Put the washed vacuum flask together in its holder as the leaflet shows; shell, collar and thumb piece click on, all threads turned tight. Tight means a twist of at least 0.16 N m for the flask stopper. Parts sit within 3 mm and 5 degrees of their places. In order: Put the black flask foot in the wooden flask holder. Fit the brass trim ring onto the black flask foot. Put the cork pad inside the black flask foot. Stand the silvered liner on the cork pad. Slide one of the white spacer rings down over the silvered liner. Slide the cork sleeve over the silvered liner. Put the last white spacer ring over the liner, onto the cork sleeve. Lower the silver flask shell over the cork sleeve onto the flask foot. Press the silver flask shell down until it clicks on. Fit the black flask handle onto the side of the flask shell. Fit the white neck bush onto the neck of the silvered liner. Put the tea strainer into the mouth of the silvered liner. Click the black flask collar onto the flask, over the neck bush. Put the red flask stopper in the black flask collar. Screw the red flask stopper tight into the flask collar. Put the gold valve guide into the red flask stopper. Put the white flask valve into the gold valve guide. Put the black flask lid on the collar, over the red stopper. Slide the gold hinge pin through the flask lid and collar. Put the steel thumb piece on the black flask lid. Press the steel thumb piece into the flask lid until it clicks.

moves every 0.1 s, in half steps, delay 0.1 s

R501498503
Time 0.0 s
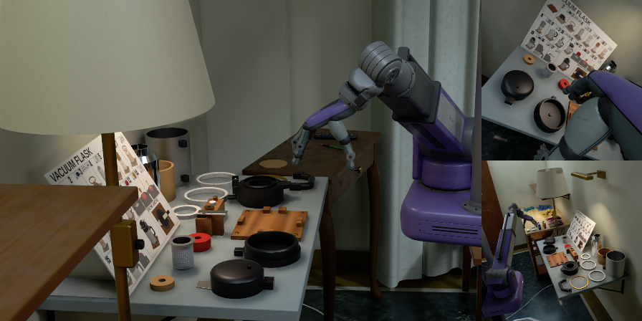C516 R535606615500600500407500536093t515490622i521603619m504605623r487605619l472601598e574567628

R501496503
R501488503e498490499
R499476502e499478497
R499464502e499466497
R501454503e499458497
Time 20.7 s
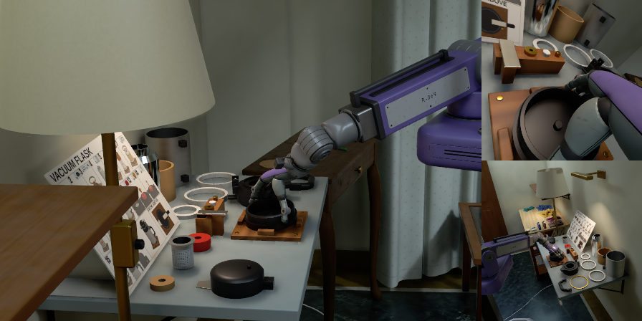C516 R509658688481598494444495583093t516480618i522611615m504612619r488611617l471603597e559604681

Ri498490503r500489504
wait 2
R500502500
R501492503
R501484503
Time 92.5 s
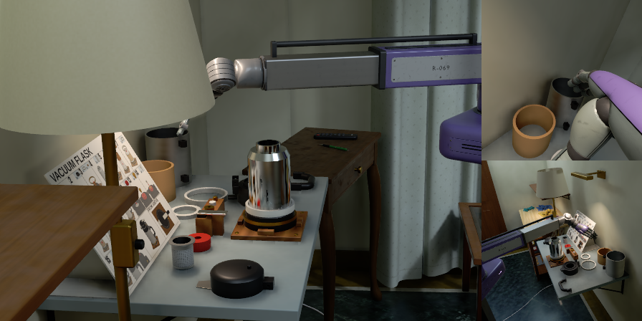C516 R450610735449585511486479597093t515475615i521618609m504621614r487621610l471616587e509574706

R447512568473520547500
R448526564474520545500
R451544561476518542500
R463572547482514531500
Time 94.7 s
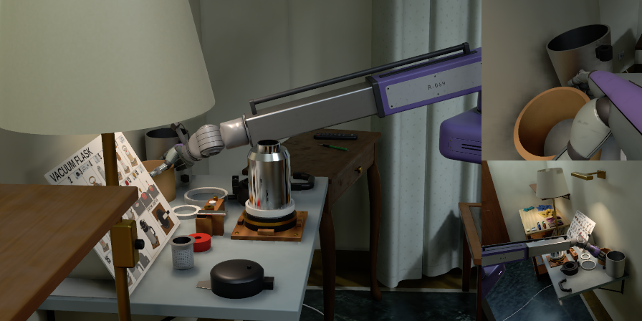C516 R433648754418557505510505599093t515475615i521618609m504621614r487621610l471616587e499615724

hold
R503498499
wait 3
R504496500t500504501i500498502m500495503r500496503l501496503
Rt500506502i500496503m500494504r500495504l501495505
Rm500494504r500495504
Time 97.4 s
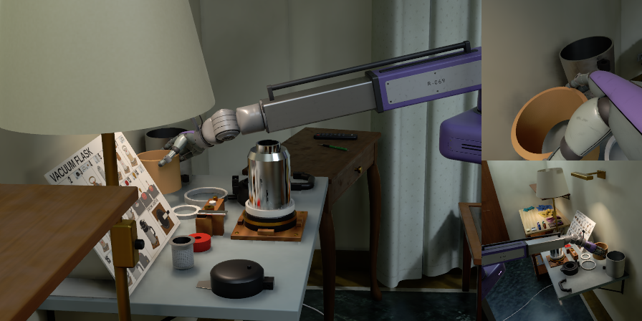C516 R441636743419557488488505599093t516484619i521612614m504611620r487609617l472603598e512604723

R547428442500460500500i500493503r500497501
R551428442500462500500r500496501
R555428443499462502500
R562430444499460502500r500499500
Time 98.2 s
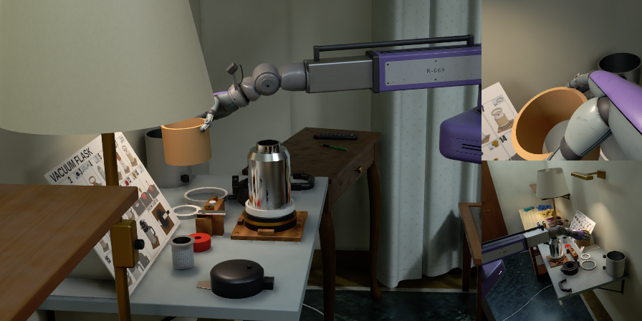C516 R463608718437558448439505579093t515484619i521612614m504611620r487608618l472603598e539580725

R584442454498466499500
R586442455500466500500
R586442455500468500500
R587444453498468499500
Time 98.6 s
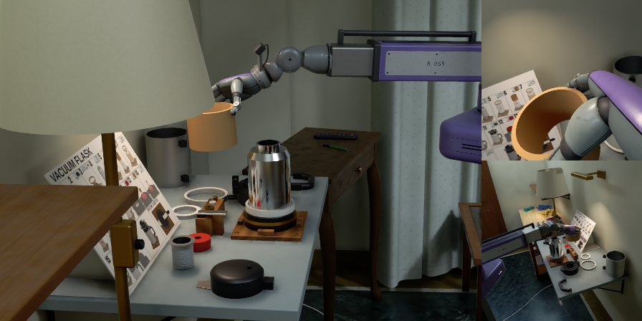C516 R480596708450558435423505563093t515484619i521612614m504611620r487608618l472603598e553570725

R587444453498468499500
R587442453499466502500
R585446457499466502500
R574466462498466499500t500507501i499494502m501495501
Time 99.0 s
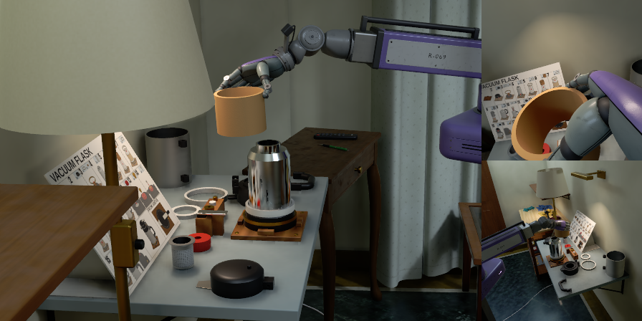C516 R498585698465558426411504545093t515484619i521612614m504611620r487608618l472603598e566561725

R561490468498466499500
R535524482498470499500
R513548494498476499500
R502554501498484499500
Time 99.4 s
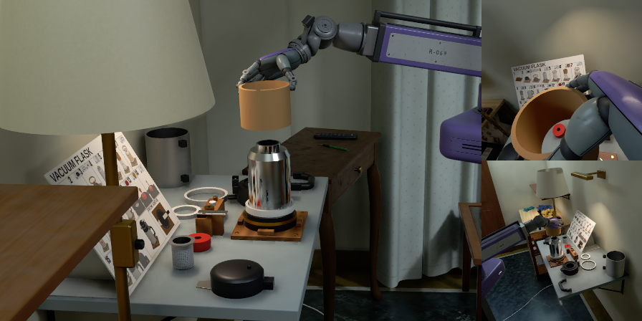C516 R511582691482558420403504525093t516484619i521612614m504611620r487608618l472603598e572560727

R501540503
R503520502
hold
R502500501t498506501r501498501
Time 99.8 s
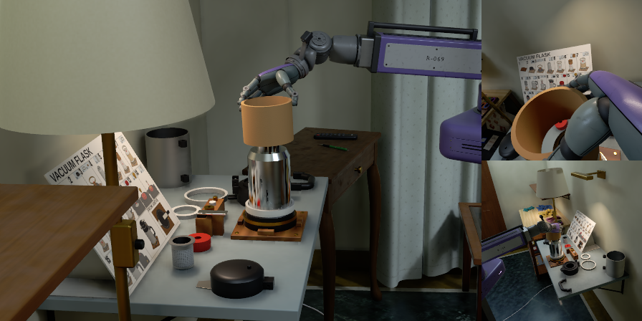C516 R511591691488557419402505518093t516484619i521612614m504611620r487608618l472603598e570567729

hold
hold
Rr500496501
hold
R501496503
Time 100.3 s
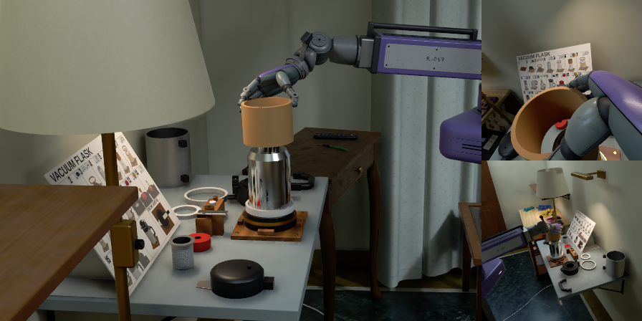C516 R511591691488557419402505518093t515484619i521612614m504611620r487607618l472603598e570567729

Rr500498501
hold
hold
R504498505501500503500
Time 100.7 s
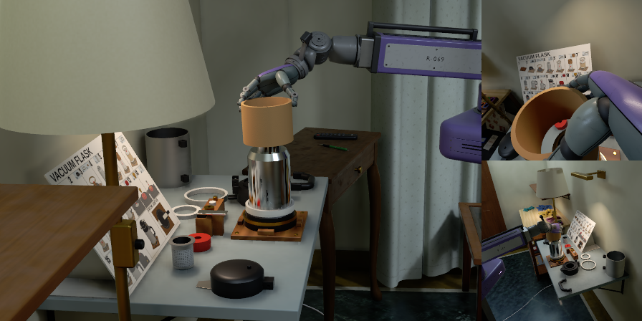C516 R511591691488557419402505518093t515484619i521612614m504611620r487607618l472603598e570567729

R505498510501500506500i500493503r501496501
hold
R504498505
Rr500498501
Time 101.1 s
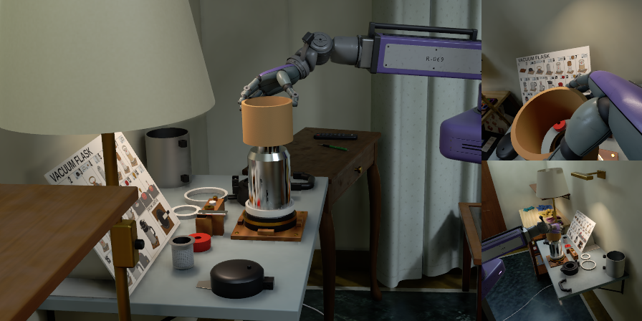C516 R511591692486558419402502518093t515484619i521612614m504611620r487607618l472603598e571567730

hold
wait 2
R502500501499500502500t499506501r500496501
R502510501
R502522501
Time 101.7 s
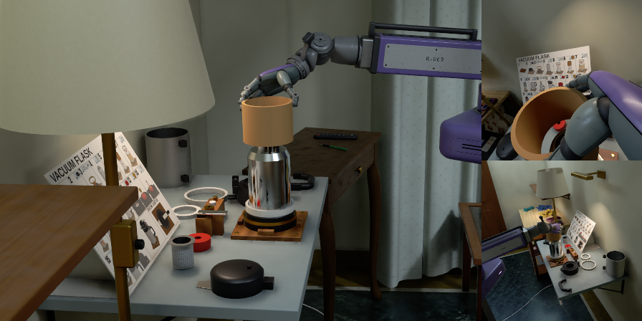C516 R511592692486557419402502518093t515484619i521612614m504611620r487607618l472603598e571568730

R502536501r500498501
R502548501
R502554501
R502558501
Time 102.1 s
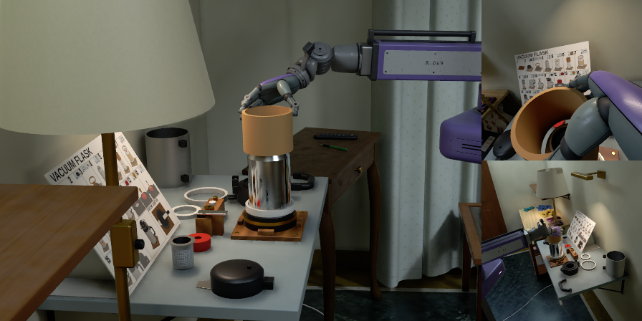C516 R511598692486557419402502518093t515484619i521612614m504611620r487607618l472603598e571573730

R503558502i499494502r501496501
R503558502
R502556501
R502558501r500498501
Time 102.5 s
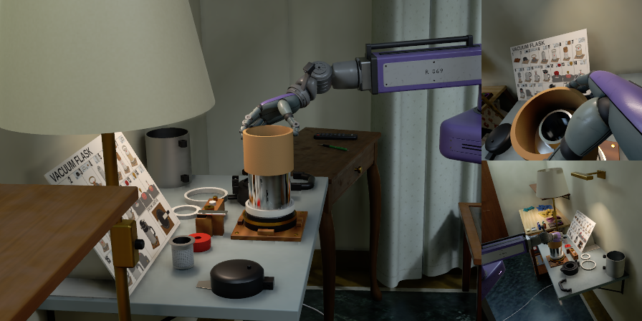C516 R511611692486557419402502518093t515484619i521612614m504611620r487607618l472603598e571583730

R502558501
R502556501
R502554501
R502548501r501496501
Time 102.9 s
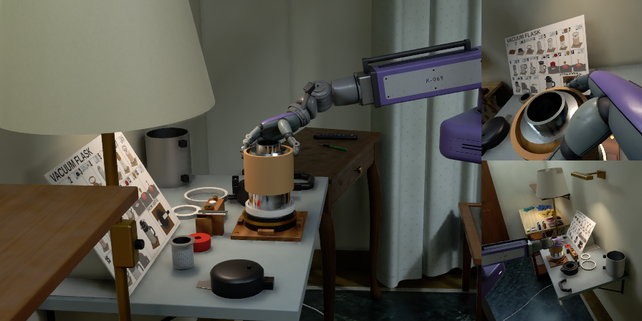C516 R511623692486557419402502518093t516484619i521612614m504611620r487607618l472603598e571593730

R503534502
R503520502
R501508503r500498501
hold
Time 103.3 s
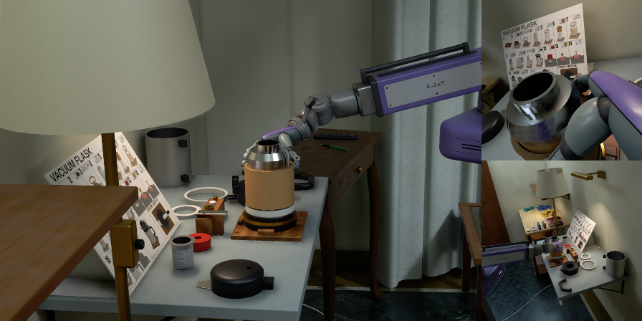C516 R511631692486557419402502518093t516484619i521612614m504611620r487607618l472603598e571600730

hold
Rr501496501
hold
Rt499503501i500497502m500497501r500498501
Rt500501500i500501500m500501500r500501500
Rt500499500l500501500
Rt500499499i500500499m500501499r500501499l500501499
Rt497499499i500500499m500501499r500501499l500502499
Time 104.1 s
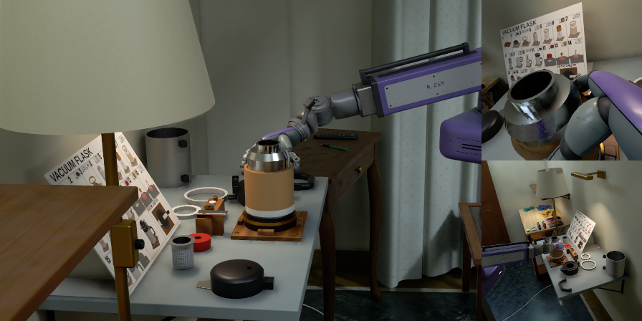C516 R511631692486557419402502518093t516483618i521614614m504612620r487608618l472603598e570600730

Rt499499499i500501499m500501499r500502499l500502498
Rt499495498i500505496m500505497r500505497l500505496
Rt500491496i500508494m500508494r500511492l500508494
Rt500494498i500506496r500510493l499510491
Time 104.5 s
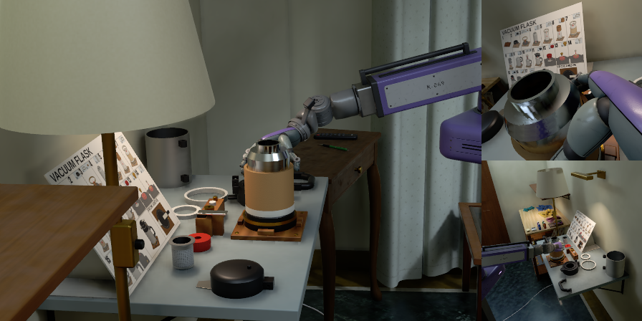C516 R511631692486557419402502518093t514479617i521616611m504615617r487611616l471607595e570600730

Rt501496498i500502498r500508494
Ri500499500
hold
R504494509i500500501
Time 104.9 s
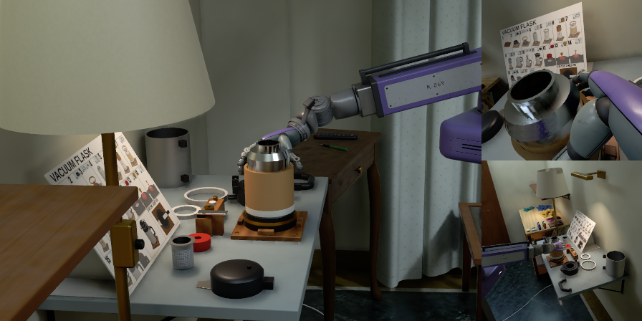C516 R511631692486557419402502518093t515474615i521620608m504621613r487621609l471615588e570600730

R507484523
R506480539504502498500
R503486552510508495500
R496500562518514490500
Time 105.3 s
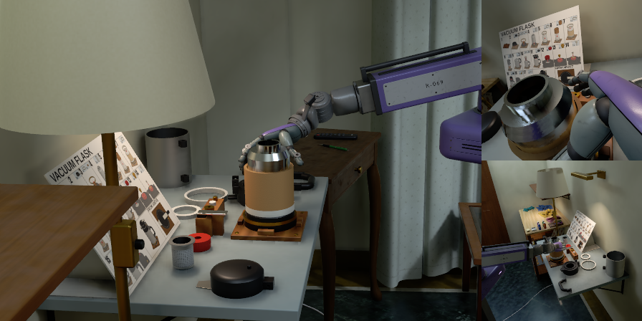C516 R512629696486558420402502519093t515474615i521620609m504621613r487621609l470616587e571597733

R492512564525518487500
R487520565529520485500
R484522563530522483500
R476524563530522483500
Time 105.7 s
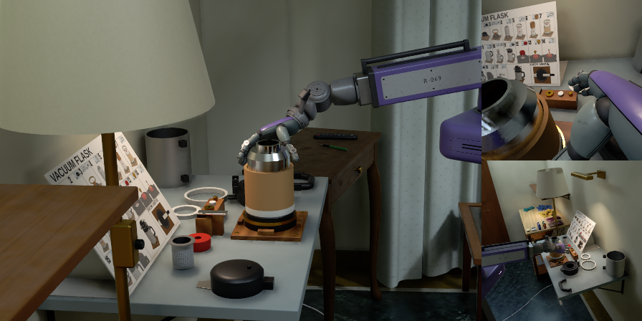C516 R509633711483573433406508533093t515474615i521620609m504621613r487621609l470616587e570592737

R467522562530522483500
R454522561530520483500
R439522558530520483500
R423524558530520483500
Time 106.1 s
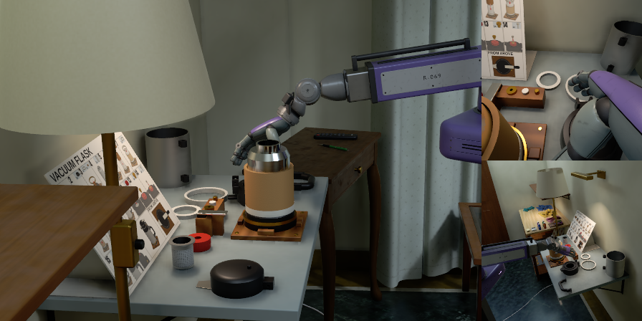C516 R503637723484585449412511546093t515474615i521620609m504621613r487621609l470616587e563591737

R411522555529520485500
R403522555530520486500
R402522554530520486500
R404526550529520485500
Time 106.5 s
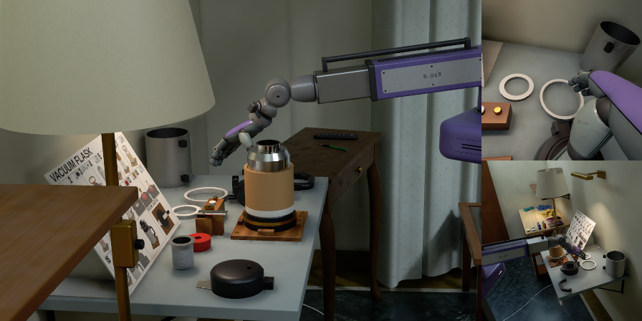C516 R486643735488594469420510560093t515474615i521620609m504621613r487621609l470616587e542591736

R413530544527520487500
R432542532527518487500
R461556516526518488500
R486562503521514490500
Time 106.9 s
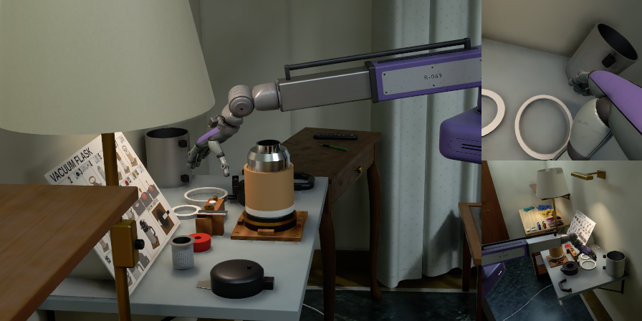C516 R469650745496599488430506572093t515474615i521620609m504621613r487621609l470616587e518596733

R499558497514510492500
R501540498
hold
R502502501
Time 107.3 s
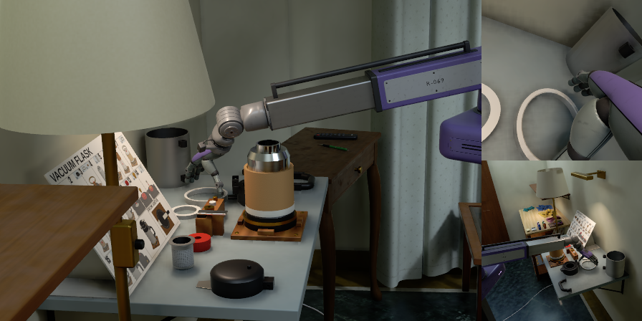C516 R467661746501600499436502577093t515474615i521620609m504621613r487621609l470616587e512606728

hold
hold
R503508499
R503518499
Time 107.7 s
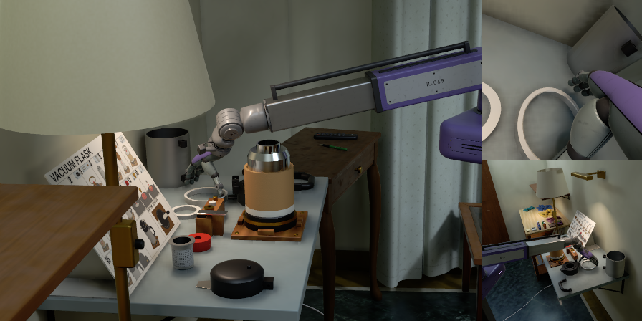C516 R467662746501600499436501577093t515474615i521620609m504621613r487621609l470616587e512607728

R503522499
R503518499
R502510501
R502502501
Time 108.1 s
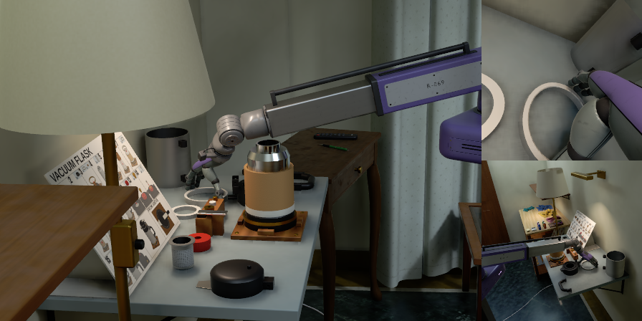C516 R467667746501600499436502577093t515474615i521620609m504621613r487621609l470616587e512610728

hold
hold
Rt500504502i500494504m500497503r500498502l501497503
Rt500506502i500493505m500495504r500496503l501495504
Ri500493505m500495504l501495504
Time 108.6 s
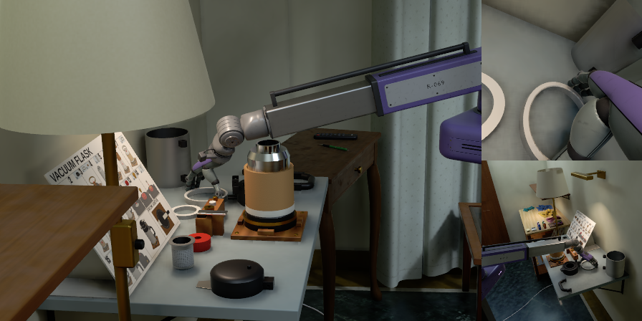C516 R467667746501600499436501577093t515477616i521616612m504619615r487620610l471613590e512611728

Ri500493504m500494504r500495503l500495504
Ri500498501m500494503r500496503l500495504
Rt499498499m500494503l500495504
Rm500494503r500497502l500495504
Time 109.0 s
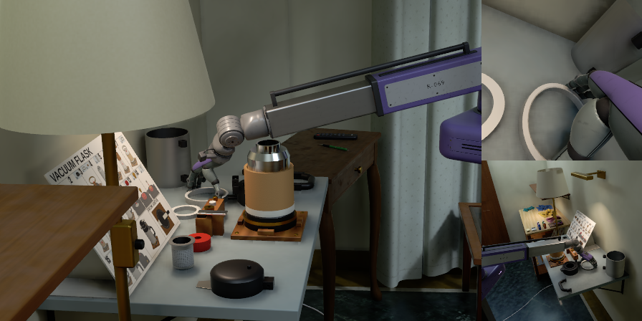C516 R467667746501600499436501577093t515479616i521613614m504613619r487615614l471608594e512611728

Rt500504502i500495502m500499500r500494504l500496503
Rt501510504i500493503r500492505
Rt501514505i500492503m500499500
Rt500512504m500497501r500497501
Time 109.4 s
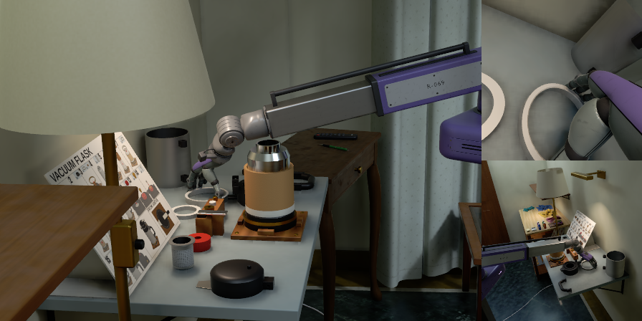C516 R467667746501600499436501577093t516480617i522611615m504612619r487610617l471603597e512611728

Rt499510503r501495502
Rt498510503
Rr501497501
Ri499492503r501495502
R502494501
R502476501
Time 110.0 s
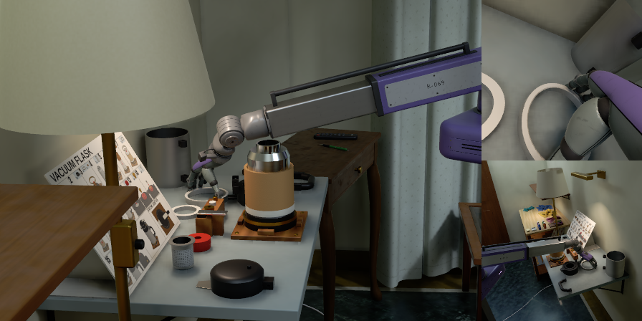C516 R467667746501600499436501577093t516481618i522611615m504612619r487610618l471603597e512611728

R502452501
R503420499500498500500
R504398498500496500500
R504386486500494500500t497509502r501496501
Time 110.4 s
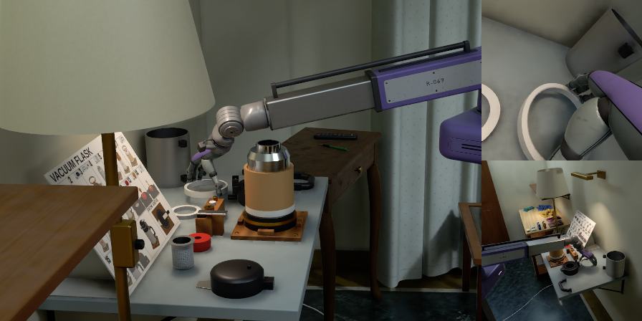C516 R467658746501600499436501577093t516481618i521611615m504612619r487610618l471603597e513603728

R507386471500494500500
R508398446500494500500
R511412427500494500500
R516424411500494500500m501496500r501497501
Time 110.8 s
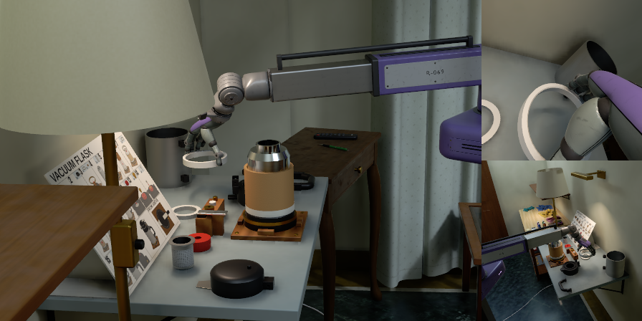C516 R468636740501600499433501574093t515481618i521611615m504612619r487610617l471603597e514584724

R522432405500494500500
R534438406500494500500
R546438409500494500500
R563442417
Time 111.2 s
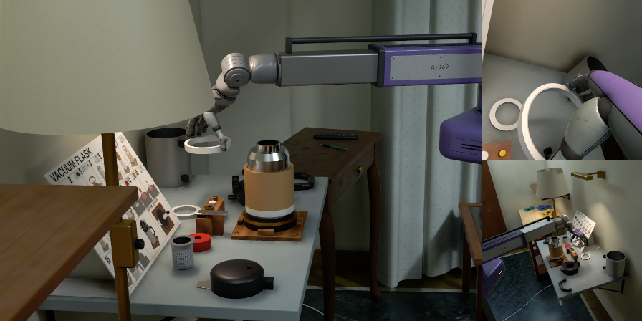C516 R472621721500600500430501571093t515481618i522611615m504612618r488610617l471603597e519572708

R573446423498496499500
R583450429498496499500
R590454434499494497500
R592454438t499507502i499491503r500497501
